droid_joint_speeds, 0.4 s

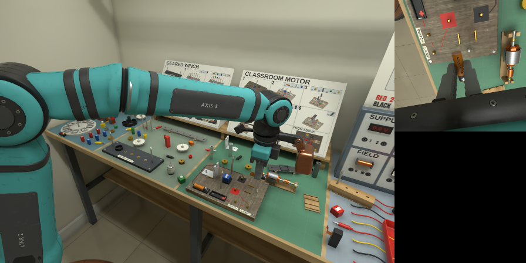R joints 56 7 96 0 76 47, 431 -557 116, 0 -1 -100, 97 -22 0, 13. Camera -124 -495 558, 85 21 -49, 25 -97 1

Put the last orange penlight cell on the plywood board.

[-0.12, -0.30, 0.46, -0.01, -0.17, 0.23, 1.00]
